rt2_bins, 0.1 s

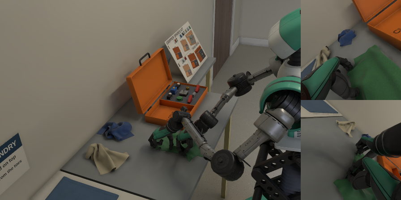R 446 168 817, 0 0 -100, 100 4 0, 0, tips 16 48 120, 23 56 125, 2 51 122, -10 43 56, -22 42 51. L 561 159 815, -1 -1 -100, -100 -7 1, 62, tips 15 -8 124, 24 -85 125, 6 -85 125, -10 -40 66, -22 -39 59. Base. Camera 12 1314 1838, 39 -76 -51, -90 -42 -6

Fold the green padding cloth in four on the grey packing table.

0 128 128 128 128 128 128 255 128 128 128 128 128 128 128 128 128 128 128 128 128 128 128 128 128 128 128 128 128 97 128 126 128 128 129 128 128 129 128 128 128 128 128 128 128 128 128 128
